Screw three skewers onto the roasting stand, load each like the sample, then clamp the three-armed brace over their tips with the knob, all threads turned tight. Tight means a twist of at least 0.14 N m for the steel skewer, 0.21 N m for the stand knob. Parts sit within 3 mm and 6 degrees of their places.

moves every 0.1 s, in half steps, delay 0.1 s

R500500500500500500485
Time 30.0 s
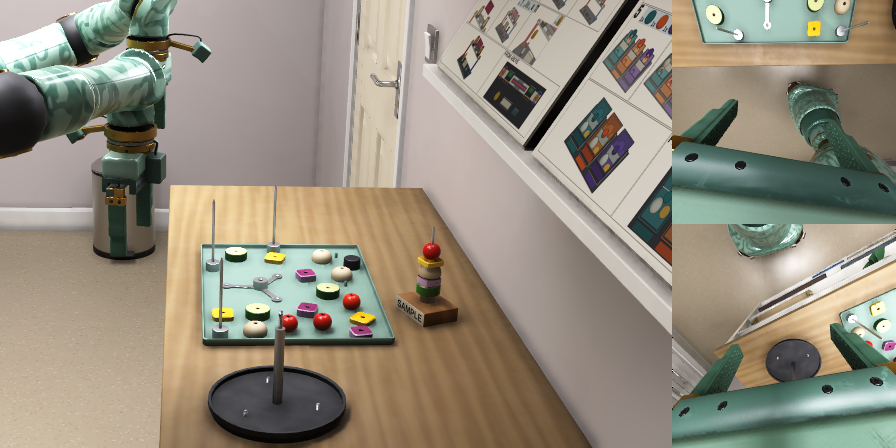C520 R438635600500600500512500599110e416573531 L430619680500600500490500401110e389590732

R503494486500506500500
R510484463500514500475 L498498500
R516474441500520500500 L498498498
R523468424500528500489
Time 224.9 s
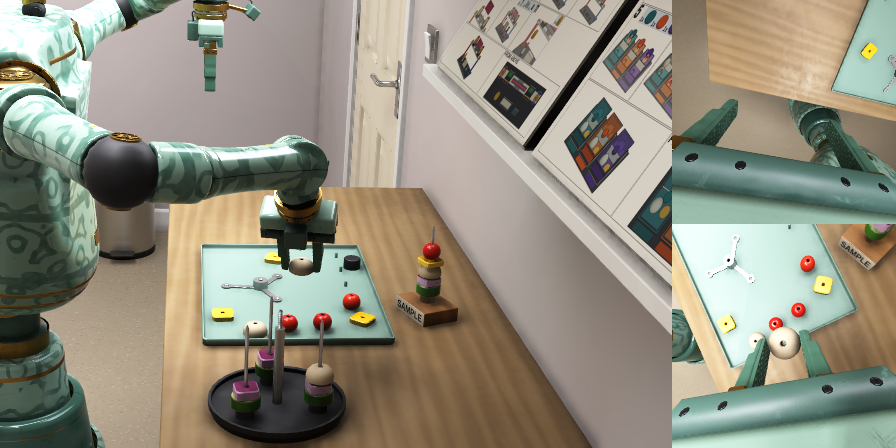C520 R495658639505589546599500488039e440599568 L443619783500600500513500401110e391590824

R474466404
R473470402
R473476402498498500500
R473480402
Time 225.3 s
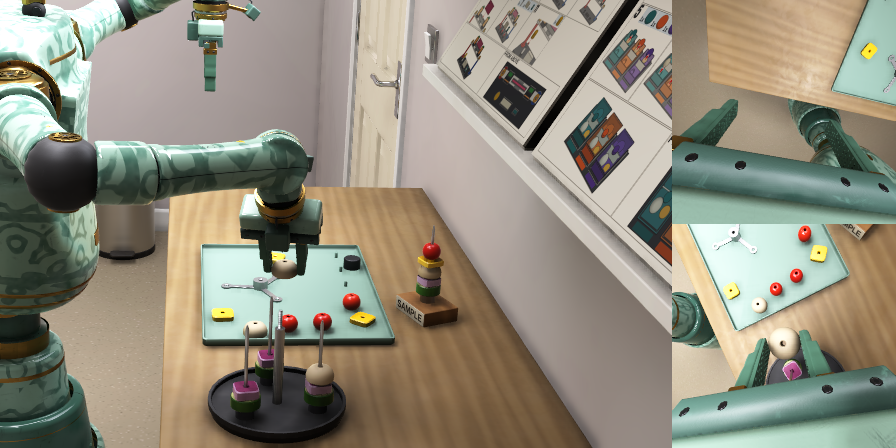C520 R489651618505589545599500489039e425597558 L443619783500600500513500401110e391590824

R473486400
R473492400
R473494402
R476498405
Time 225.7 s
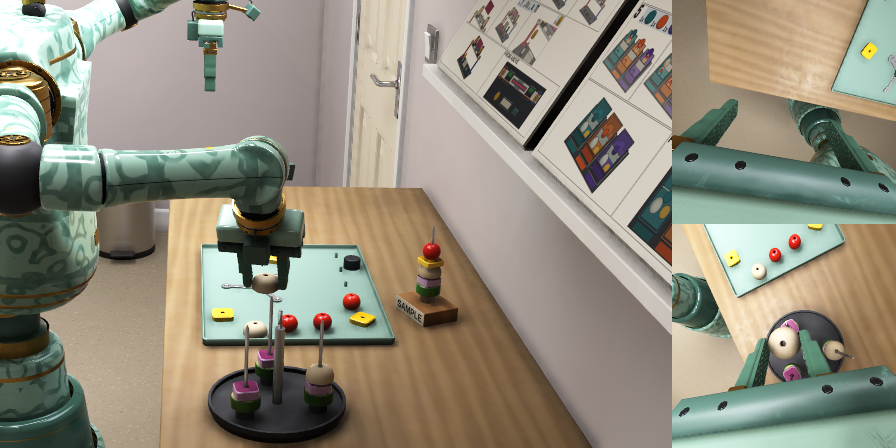C520 R483648596505589545599500489039e412597553 L443619783500600500513500401110e391590824

R478504413
R484512439
R492518466
R497512486500500500500
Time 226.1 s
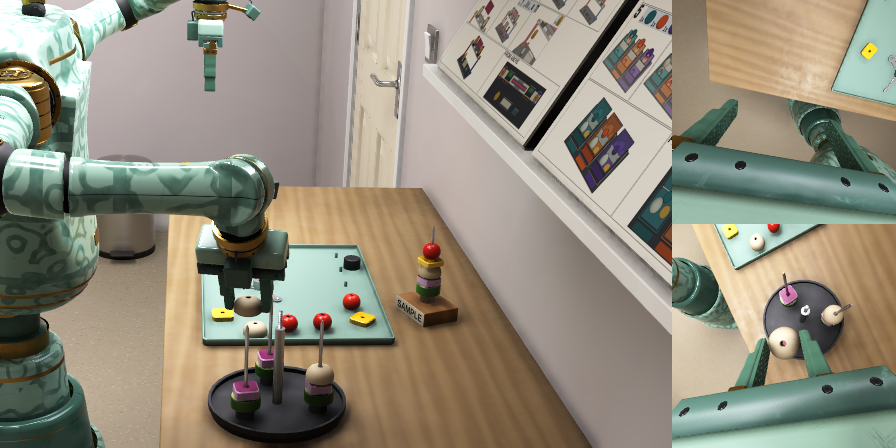C520 R479650580505589545599500489039e404598551 L443619783500600500513500401110e391590824

R498504496
hold
hold
R500500500
R500504502
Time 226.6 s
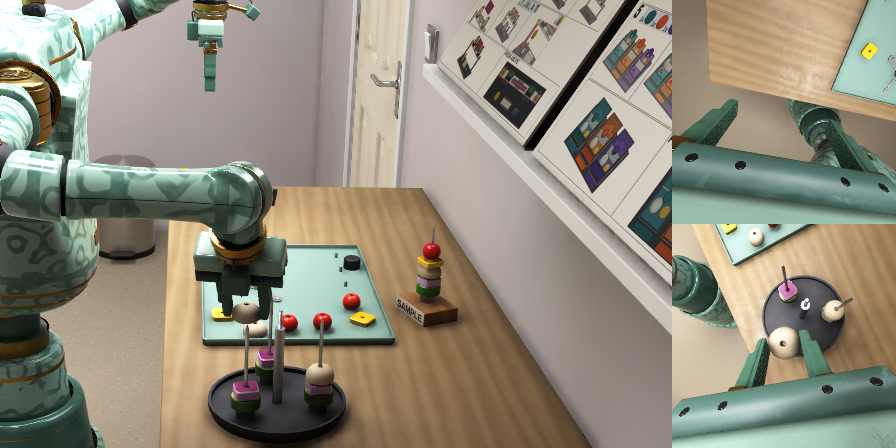C520 R479651580505589545599500489039e404598551 L443619783500600500513500401110e391590824

R500508502
R500510502
R500510502
R500510500
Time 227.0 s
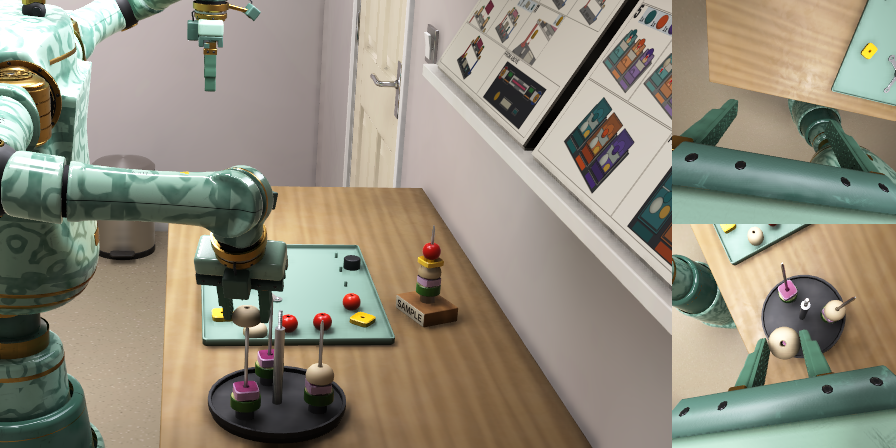C520 R479653580505589545599500489039e404598551 L443619783500600500513500401110e391590824

R500510500
R500510500
R500510500
R500508500
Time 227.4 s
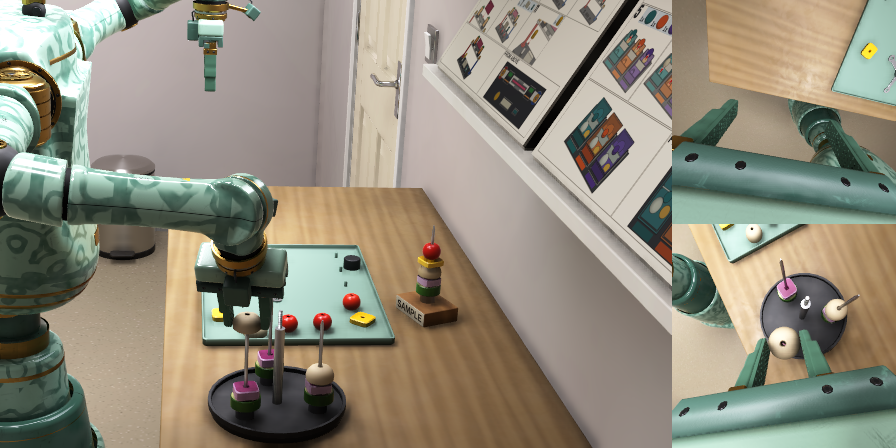C520 R479655580505589545599500489039e405598551 L443619783500600500513500401110e391590824

R500504500
hold
R498500500
hold
hold
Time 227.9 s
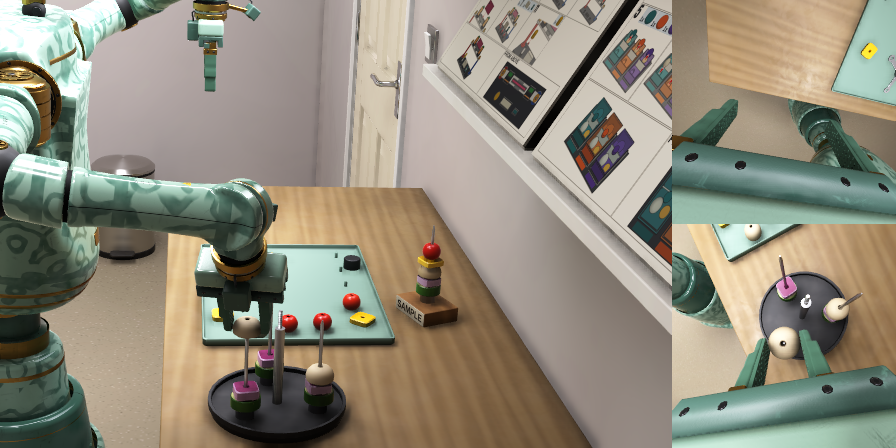C520 R479656580505589545599500489039e405598551 L443619783500600500513500401110e391590824

hold
R500522500
R500548500
R500570500
R500578498
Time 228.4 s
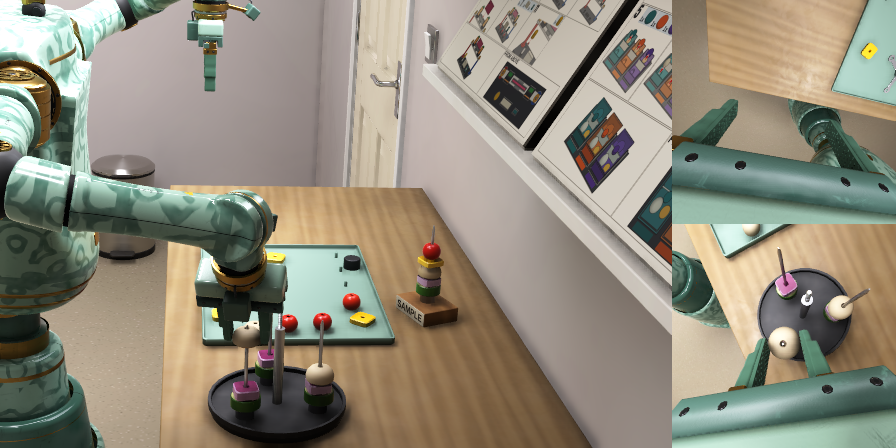C520 R479662580505589545599500489039e406599551 L443619783500600500513500401110e391590824

R500566500
R500546500
R498524500
R498506500500500500514
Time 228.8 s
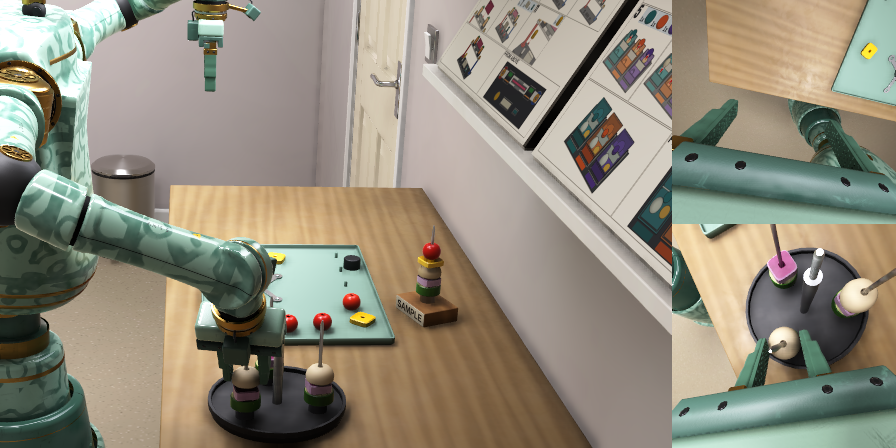C520 R479676580505589545599500489039e409601552 L443619783500600500513500401110e391590824

R498506498498500500512
hold
R500498500
hold
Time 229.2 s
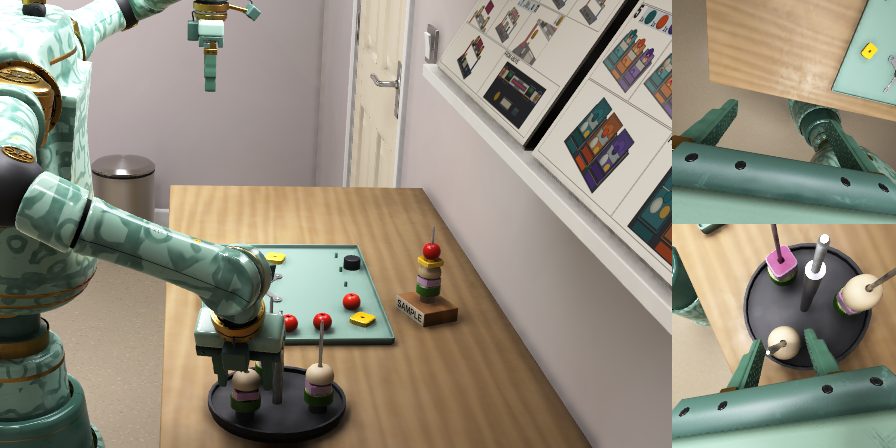C520 R479677580505589545599500489051e409601552 L443619783500600500513500401110e391590824

hold
hold
R500474500
R498444500
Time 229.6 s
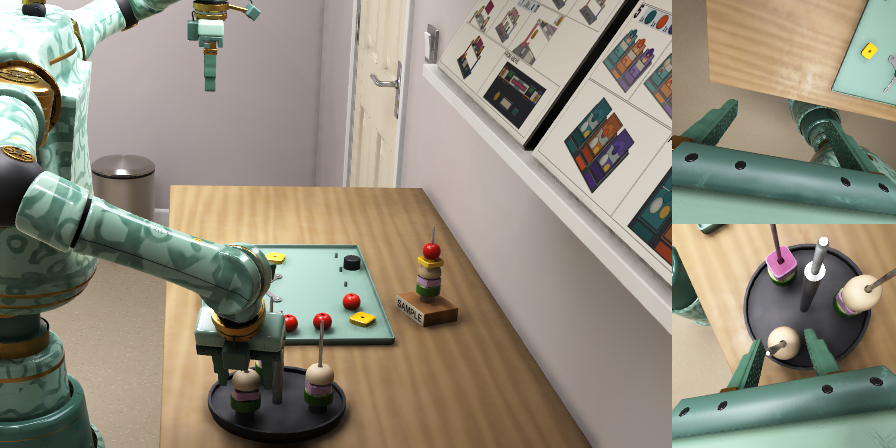C520 R479676580505589545599500489051e409601552 L443619783500600500513500401110e391590824

R498418504
R499406512500502502500
R498410536502504502500
R498424560502506500500
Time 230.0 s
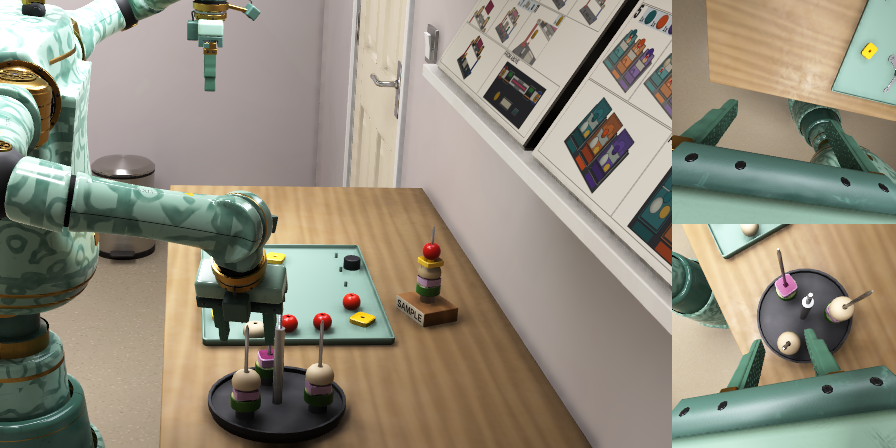C520 R479658582505589545599500488051e405599551 L443619783500600500513500401110e391590824

R499452582500508500500
R501482598500510502500
R501500604502510502500
R499512604502510500503
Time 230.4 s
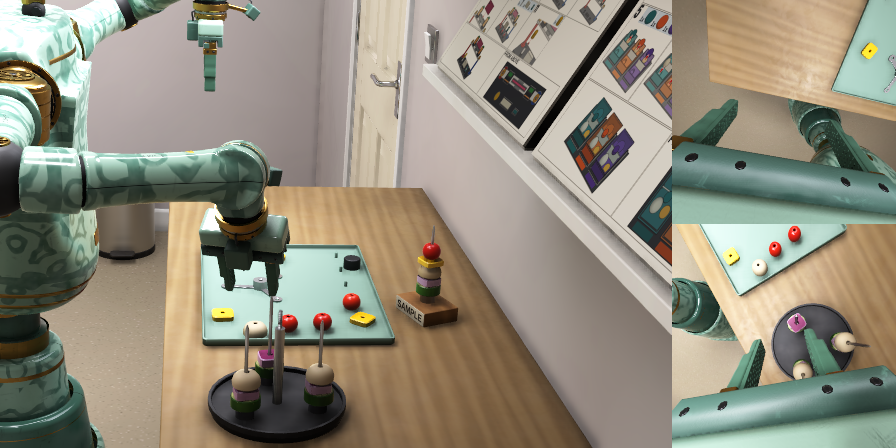C520 R479650604508589544598501480051e408598552 L443619783500600500513500401110e391590824

R499526602500510500500
R500538596500510500500
R500550590502512500500e551504517
R500558586502512498500e554510522
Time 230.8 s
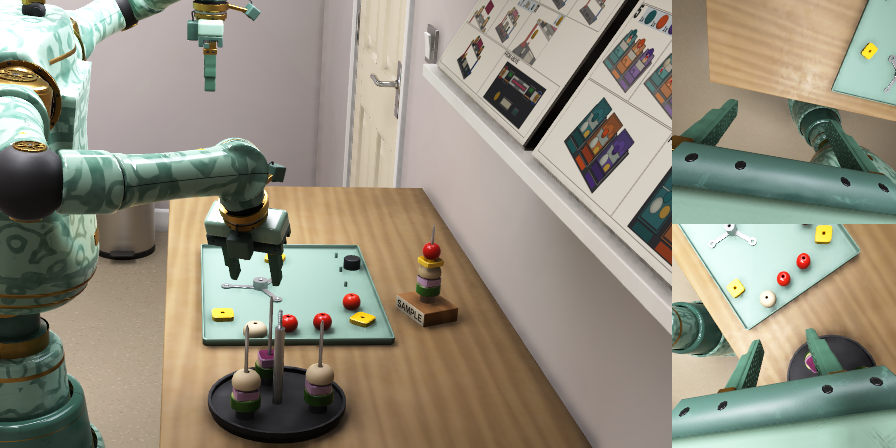C520 R479657623511590543596501473054e416599554 L443619783500600500513500401110e391590824

R501562582502510498500e556520526
R499566576502510500500e558522530
R499566568500510500500
R500562554500508500500
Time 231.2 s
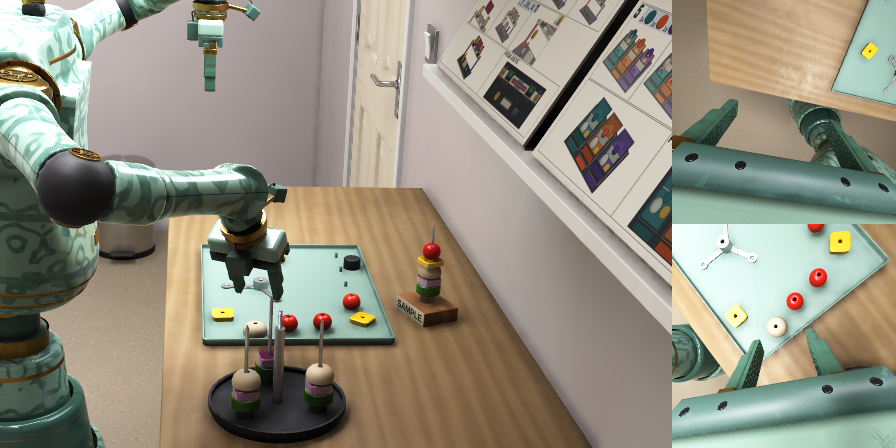C520 R479671641515589543594501466054e428603560 L443619783500600500513500401110e391590824

R500554534
R499542514
R498524502
hold
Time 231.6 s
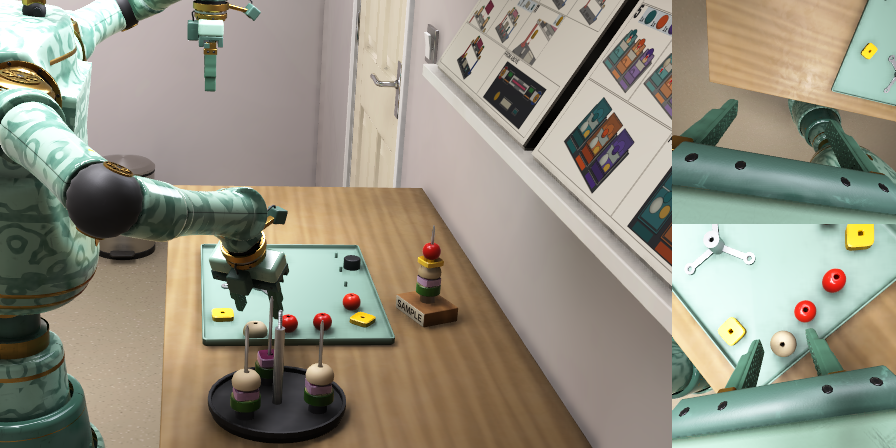C520 R479681647516589543593501463054e436608565 L443619783500600500513500401110e391590824

hold
hold
R494516500500500498500
R488532501
R492536501
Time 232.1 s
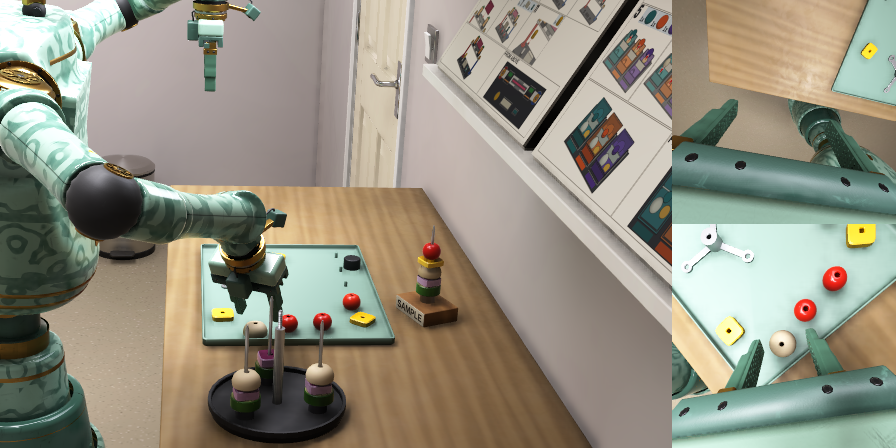C520 R479683647516589542593500463054e435609565 L443619783500600500513500401110e391590824

R498530500500500498500
R500518500
hold
hold
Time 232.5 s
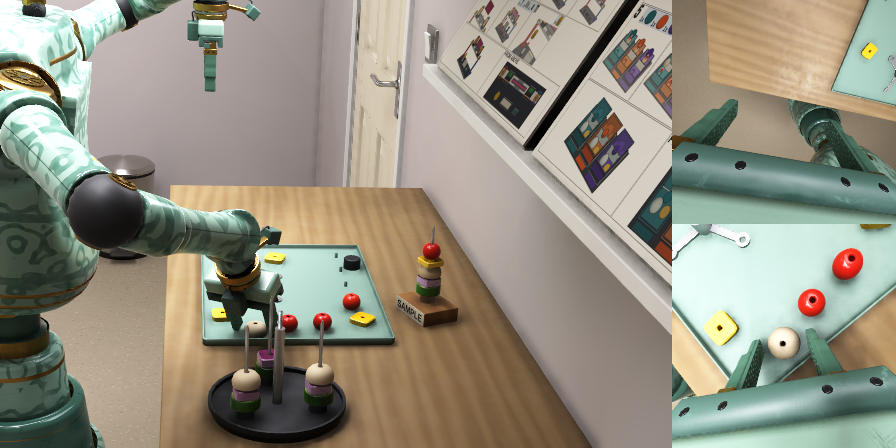C520 R478689647517589542593500463054e436612566 L443619783500600500513500401110e391590824

R498498500500500500478
hold
hold
hold
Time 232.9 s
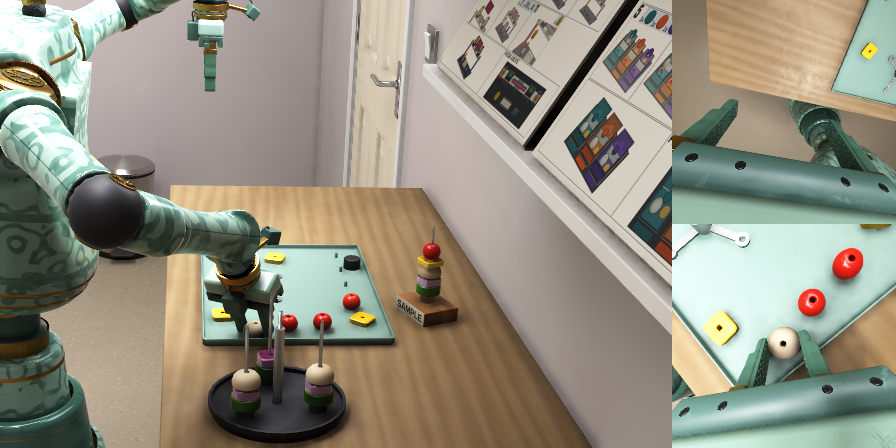C520 R478689647517589542593500463037e436612566 L443619783500600500513500401110e391590824

hold
R500500500
R500500500500500500490
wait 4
R500476496500506500500
R501450490500512500500
R503432478500522500500
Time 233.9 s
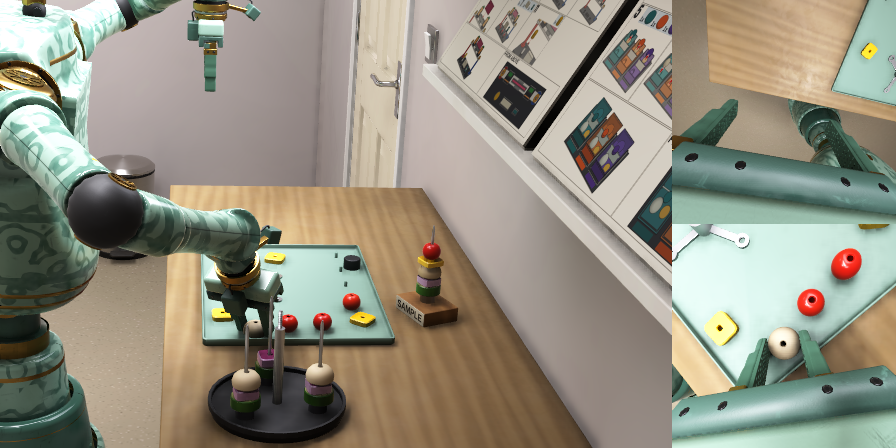C520 R478687647518589542592499462038e435611565 L443619783500600500513500401110e391590824

R504420468500534502500
R507414459500540502500
R509414455500544500500
R509416453500546500500
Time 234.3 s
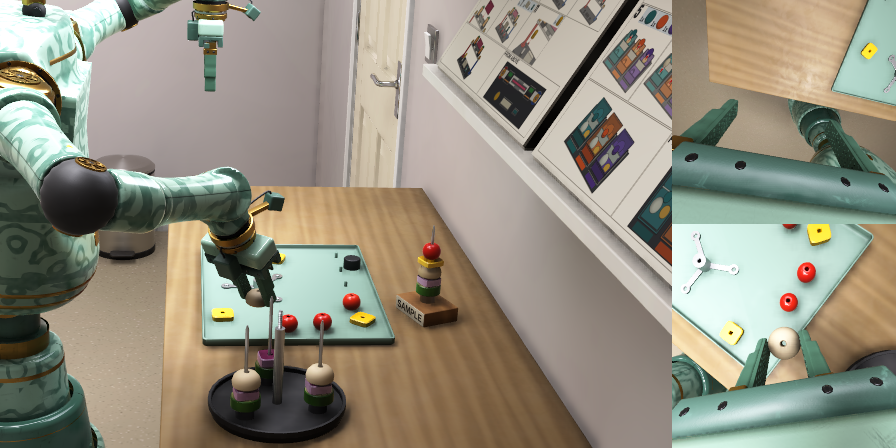C520 R479670640527589537581500441038e428605560 L443619783500600500513500401110e391590824

R509420447500548500500
R510434439500548500500
R511448431500546502500
R513466423500544502500
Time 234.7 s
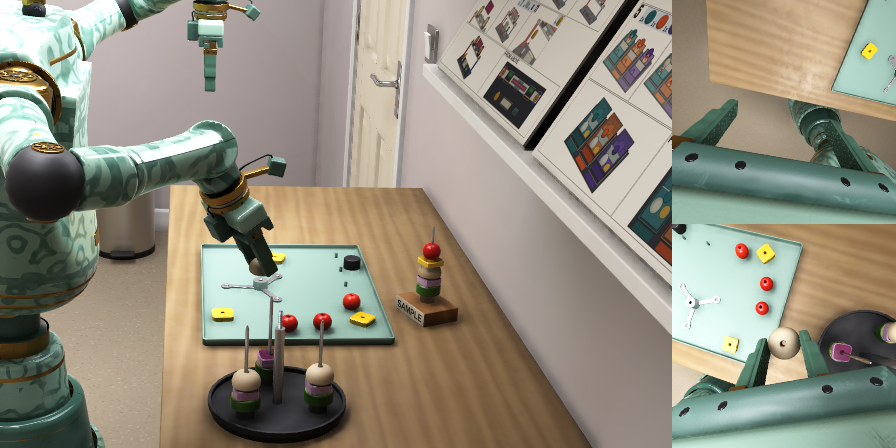C520 R481653628539589525555500416038e419600555 L443619783500600500513500401110e391590824

R515480421498542500500
R515492423498538500500
R511500431500532500500
R509510451500524500500
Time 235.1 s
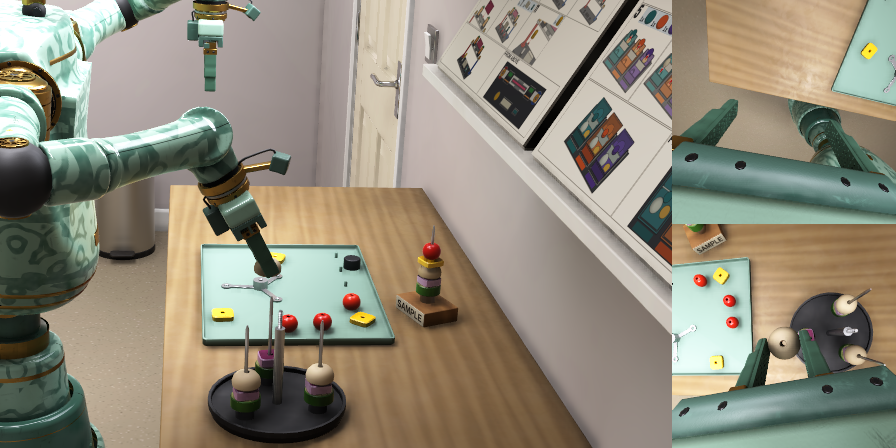C520 R484648612544589512526500403038e411598553 L443619783500600500513500401110e391590824

R504518476498512500500
R501514490
R500504496500502500500
hold
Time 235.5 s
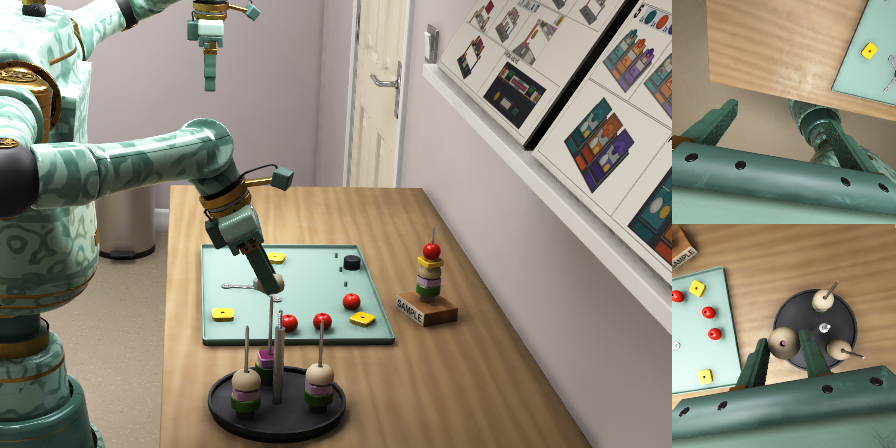C520 R486651605545589506515500401038e408598552 L443619783500600500513500401110e391590824

hold
R500500502
R500504502
R500508504
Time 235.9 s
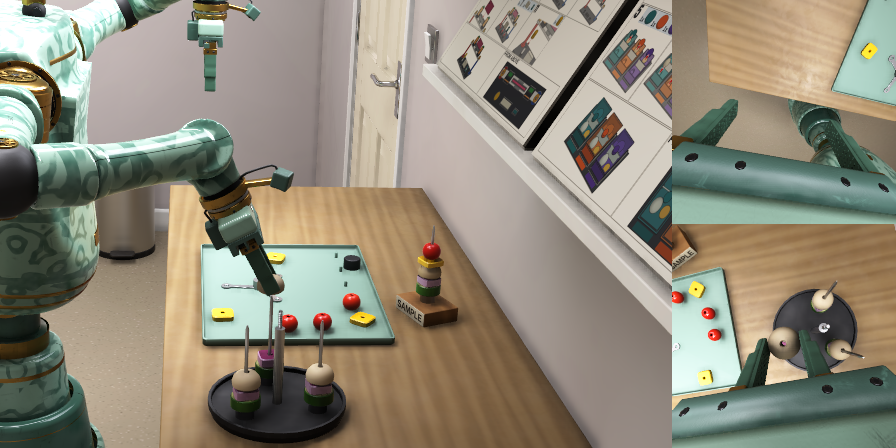C520 R486651605545589506514500401038e408598552 L443619783500600500513500401110e391590824

R502510504
R502510502
R500510500
R500510500
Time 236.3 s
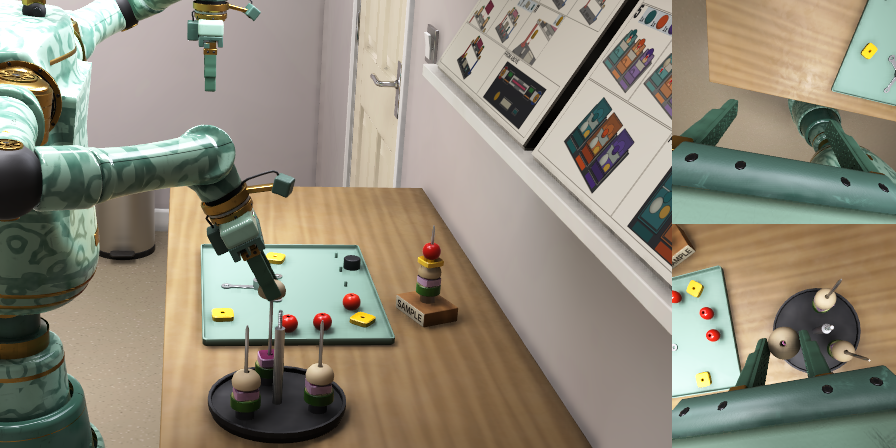C520 R486654605545589506514500401038e409599552 L443619783500600500513500401110e391590824

R500510500
R498508500
R498506500
hold
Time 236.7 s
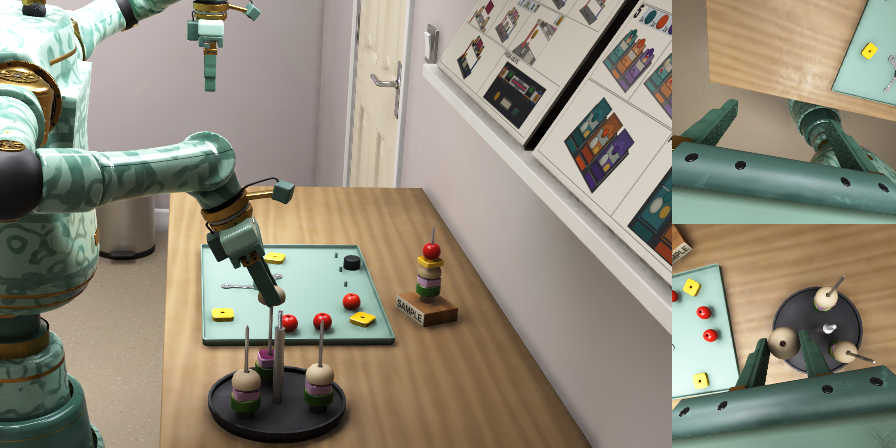C520 R486656605545589506514500401038e409599552 L443619783500600500513500401110e391590824

hold
R500502500
R500524500
R500548500
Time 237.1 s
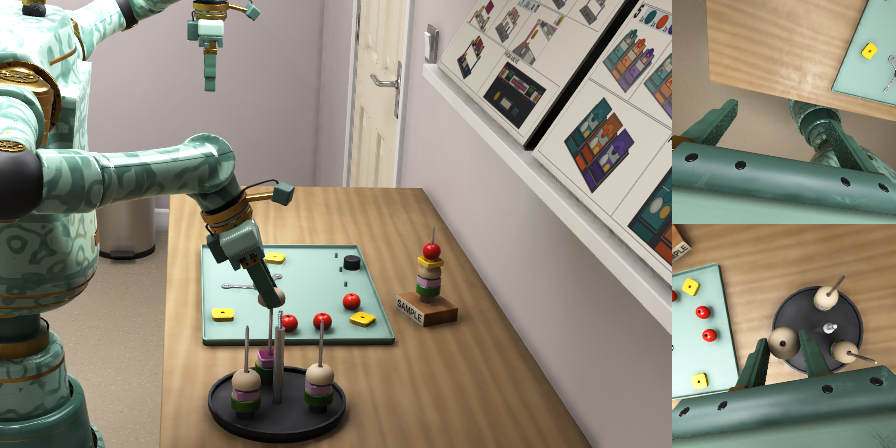C520 R486657605545589506514500401038e409599552 L443619783500600500513500401110e391590824

R500568500
R500578500
R500566500
R500548500
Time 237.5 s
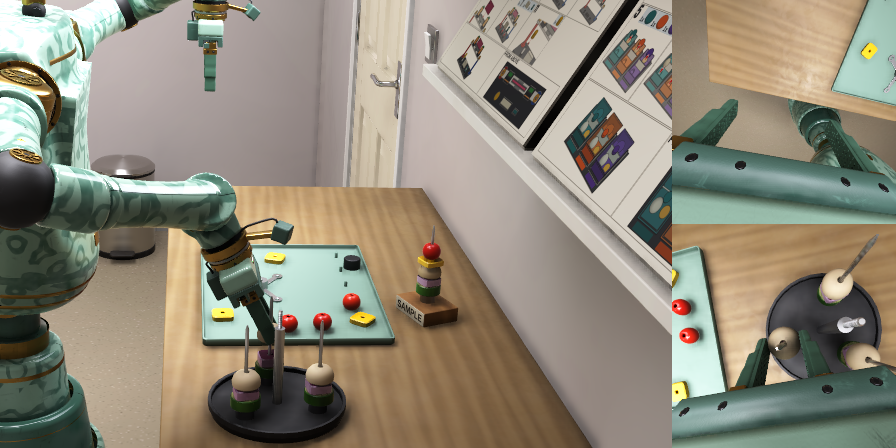C520 R486672605544589506514500401038e412602553 L443619783500600500513500401110e391590824

R500524500
R500508500500500500515
R500504500500500500513
hold
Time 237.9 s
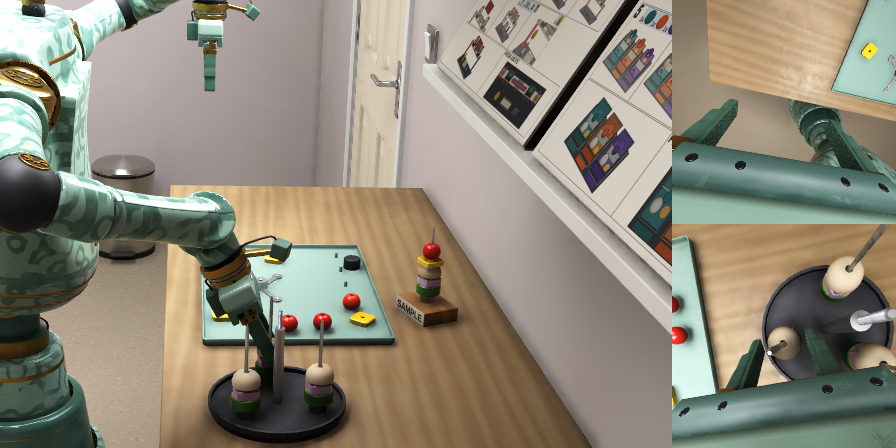C520 R486677605545589507515500401053e414603554 L443619783500600500513500401110e391590824

hold
hold
hold
hold
R482478497
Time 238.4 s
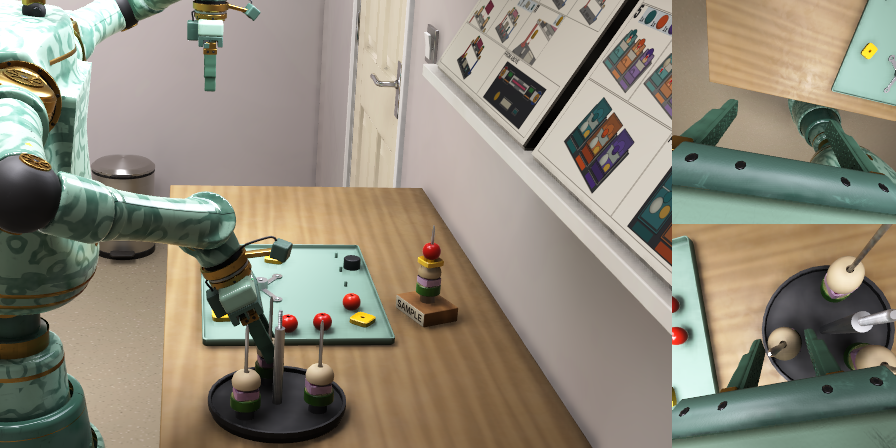C520 R486677605545589507515500401051e414603554 L443619783500600500513500401110e391590824

R462454497
R452432505500504500500
R457420519500508500500
R489422545500516500500
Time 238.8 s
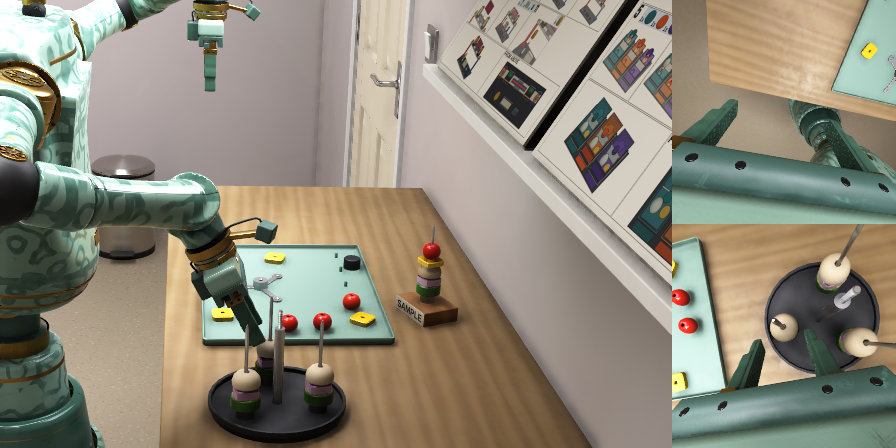C520 R480668605545589506513500401051e407600552 L443619783500600500513500401110e391590824

R523438569500522502500
R548456583500526502500
R558476586500528500500
R562498584500528500500e625512572
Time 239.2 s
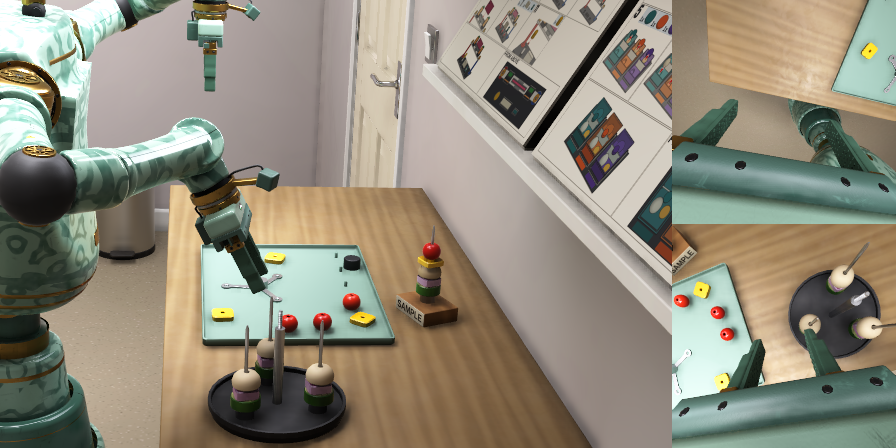C520 R483654618545589499498500400051e422602557 L443619783500600500513500401110e391590824

R564518582500526500500e612512581
R565532576500526500500
R565542572500526500500e582516591
R565546572502524498500e572502593
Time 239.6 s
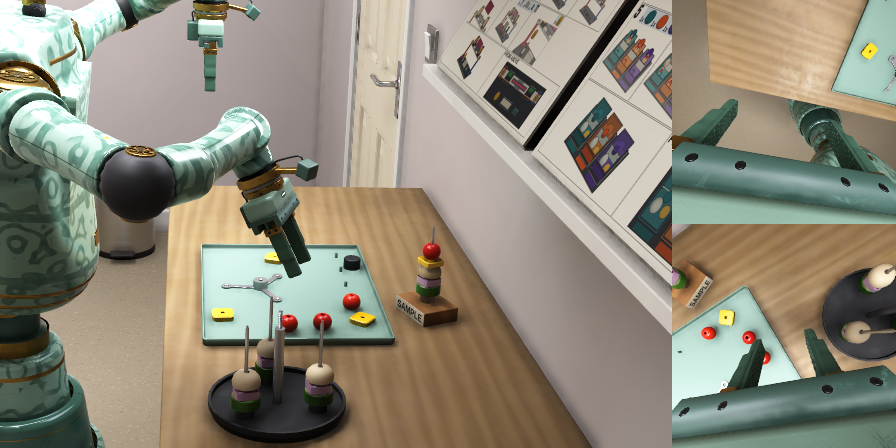C520 R497657636544589489477500403051e447605575 L443619783500600500513500401110e391590824

R565546572502524498500e565490598
R563544570500524500500e557488604
R561544568500522500500e547490609
R556548560502520498500e535500602
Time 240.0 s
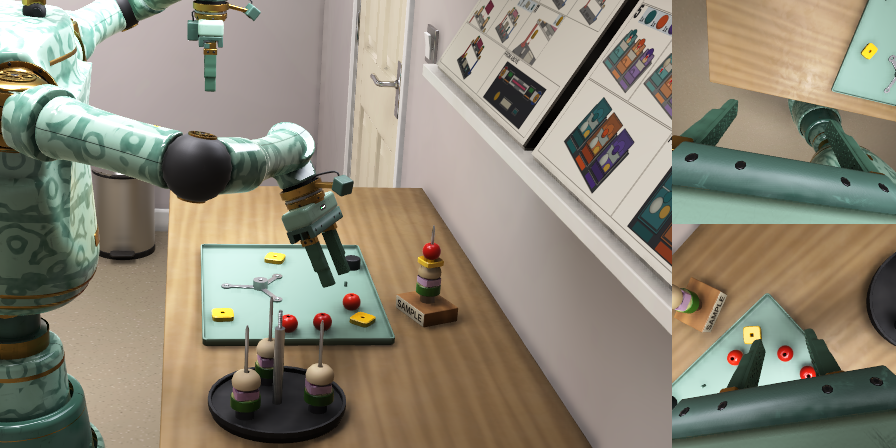C520 R512668652541589481459499409051e462604597 L443619783500600500513500401110e391590824

R547550549502518498500e522508589
R528546530502510498500e510518557
R513538513502504498500
R504524502
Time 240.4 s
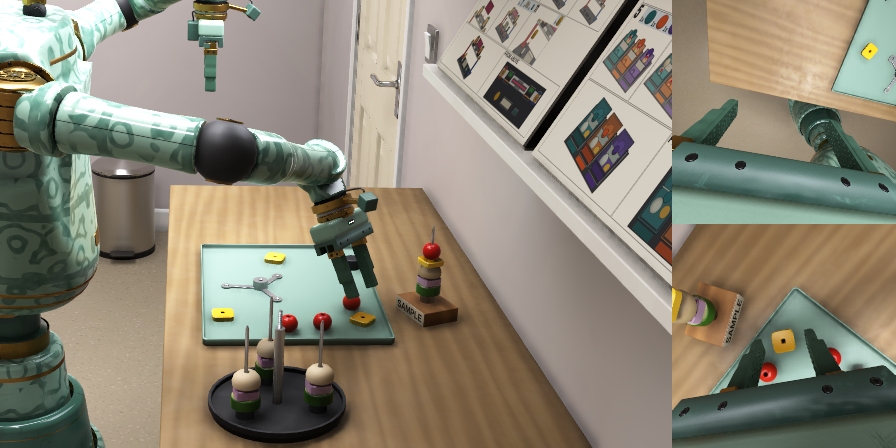C520 R522678663538589476447500415051e467605616 L443619783500600500513500401110e391590824

R502508498
hold
hold
R498516500
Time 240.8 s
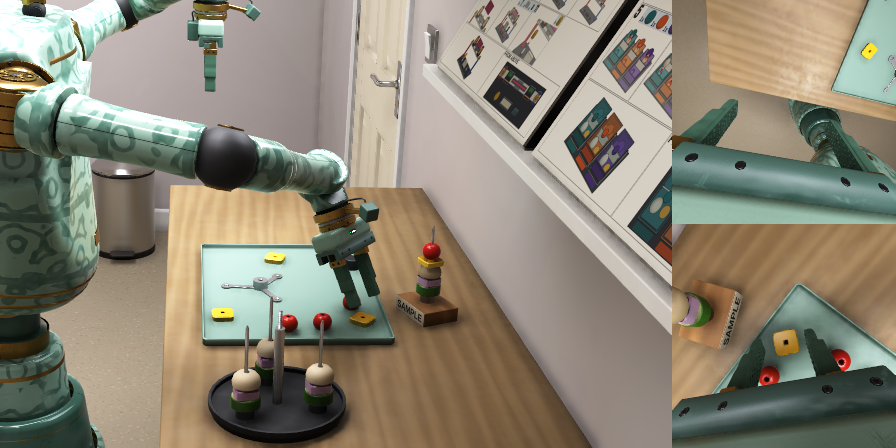C520 R522681663539589476446500416051e467608618 L443619783500600500513500401110e391590824

R498534500498498500500
R500536500
R500530500
R500516500
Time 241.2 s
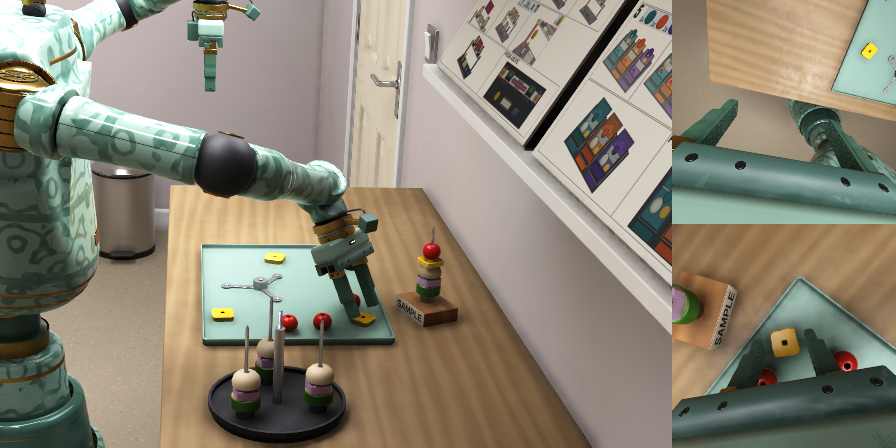C520 R522687663539589476447500415051e467611619 L443619783500600500513500401110e391590824

R498506500
hold
hold
R500498498500500500477
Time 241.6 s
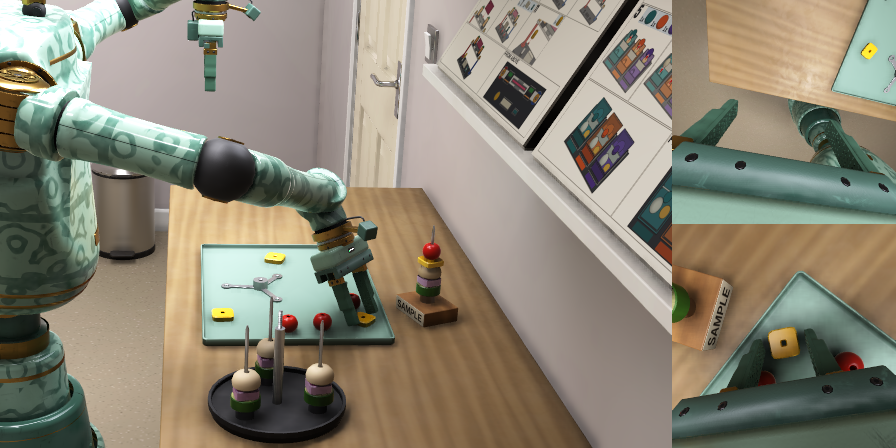C520 R522690663539589476447500415051e467613620 L443619783500600500513500401110e391590824

hold
hold
hold
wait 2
R495478492500496500490
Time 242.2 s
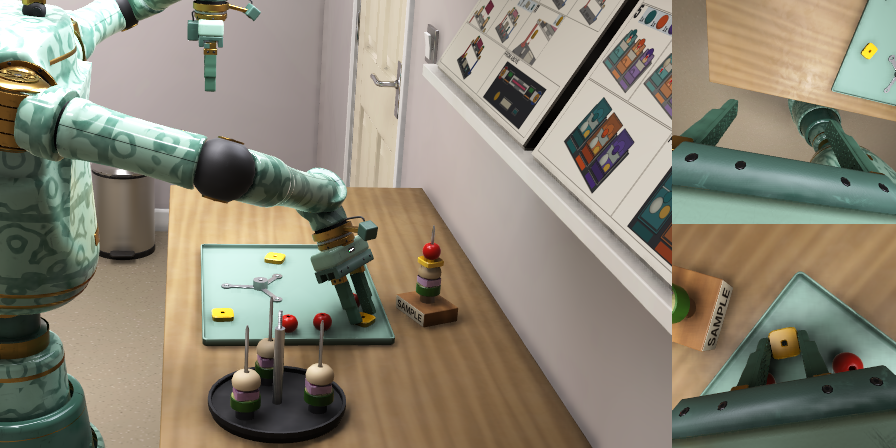C520 R522689663539589476447500415035e467613619 L443619783500600500513500401110e391590824

R489458481500492500500
R475450460502484500500
R464450440500476500500
R459450431500472502500
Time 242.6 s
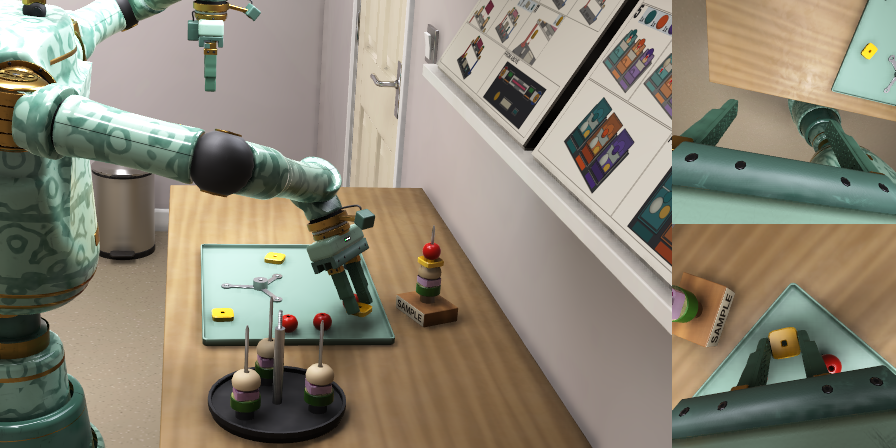C520 R520682659541589479453500412035e466607611 L443619783500600500513500401110e391590824

R459452429500472502500
R457452427500472500500
R455454425498472500500
R455454425498472502500
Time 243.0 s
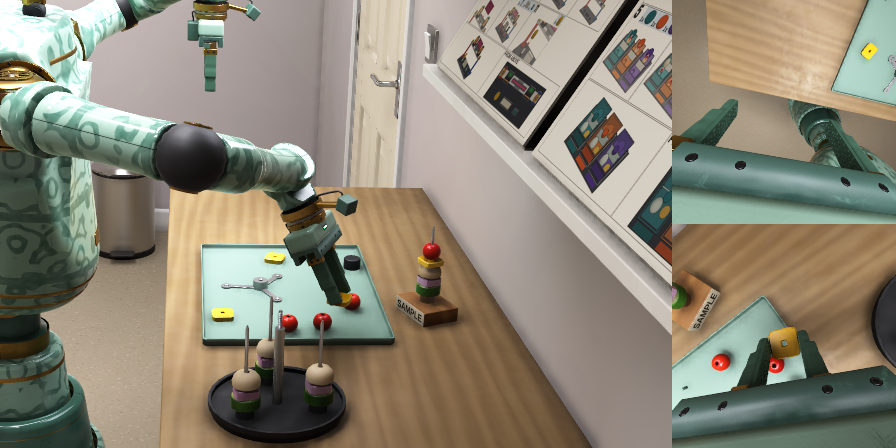C520 R510671643544589489474501404035e457599587 L443619783500600500513500401110e391590824

R457454427500472502500
R455454427500470500500
R455456427500470500500
R455454427498472502500
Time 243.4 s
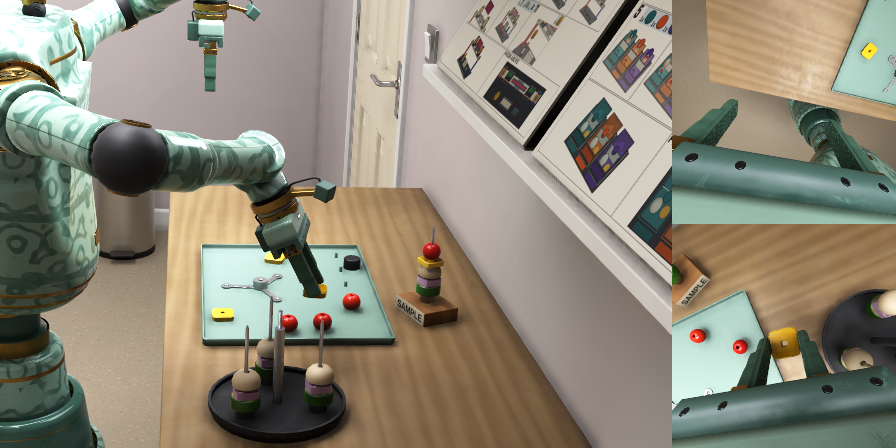C520 R500661627546589498495500400035e440595568 L443619783500600500513500401110e391590824

R455454429498472502500
R457460431500472500500
R460468437500474500500
R471488454500482500500
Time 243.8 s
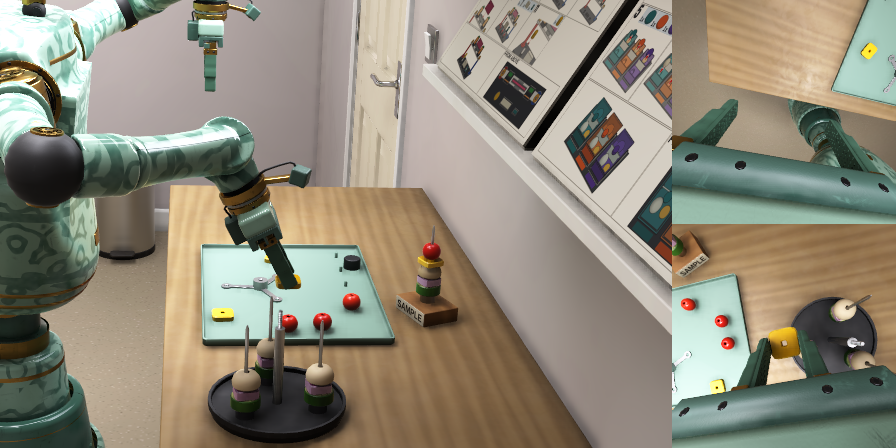C520 R491652612545589508517500401035e417596555 L443619783500600500513500401110e391590824

R484504473500490502500
R495508488
hold
hold
